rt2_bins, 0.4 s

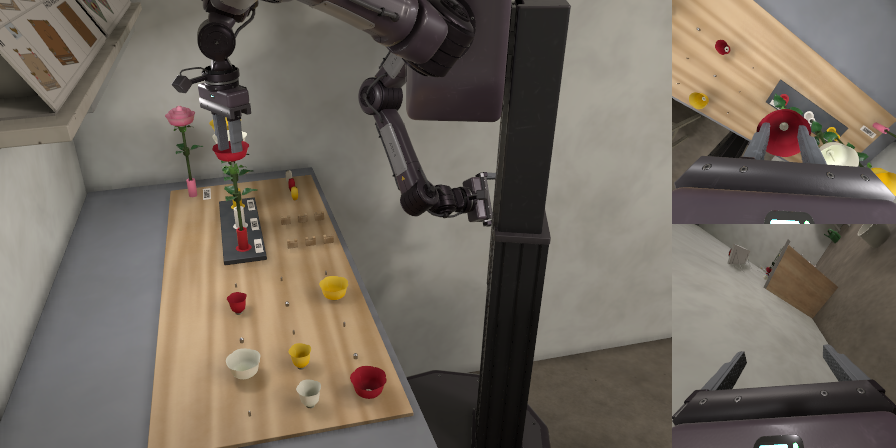R -102 -290 833, -82 -55 -18, -21 57 -79, 110. L 471 177 1131, 0 0 -100, 80 -60 0, 40. Base. Camera 13 1258 1552, 20 -86 -46, -98 -21 -4

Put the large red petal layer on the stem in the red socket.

0 128 128 128 128 128 128 0 128 129 121 128 128 128 160 128 128 128
